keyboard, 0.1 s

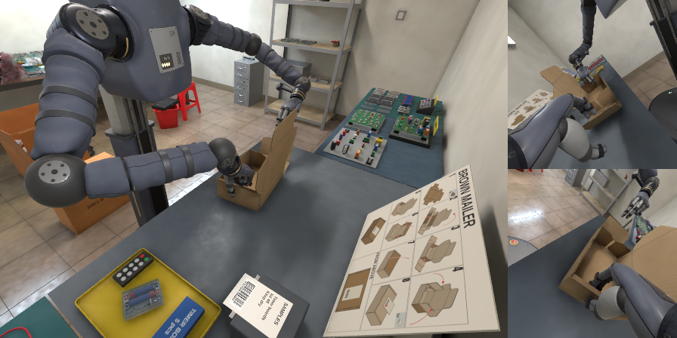R -36 508 586, -2 100 -5, 44 6 89, 3, tips 16 36 124, 23 55 124, 6 55 123, -10 43 56, -22 42 51. L 147 448 952, -16 93 -33, 42 37 83, 55, tips 15 -11 125, 24 -81 125, 6 -82 125, -10 -40 66, -21 -39 60. Base. Camera 557, 3 58 82, 100 -5 0

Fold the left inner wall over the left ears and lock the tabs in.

R> x3 L> f15 s1 k1
